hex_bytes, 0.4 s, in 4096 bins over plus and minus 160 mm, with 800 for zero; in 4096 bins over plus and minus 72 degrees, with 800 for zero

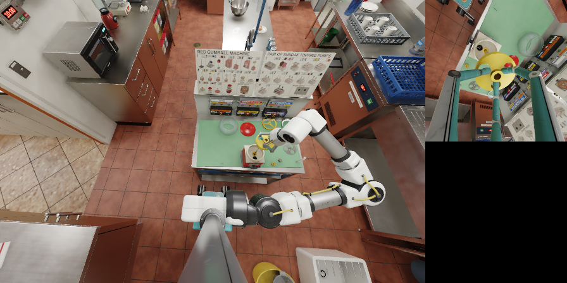R 303 746 330, 0 96 29, -1 -29 96, 28, tips 0 -20 199, 17 10 199, -18 10 199. Base. Camera 2027, -1 92 40, 100 1 0

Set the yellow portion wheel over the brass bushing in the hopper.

805681CE1800800800ED4800800800800800800800800800800800800
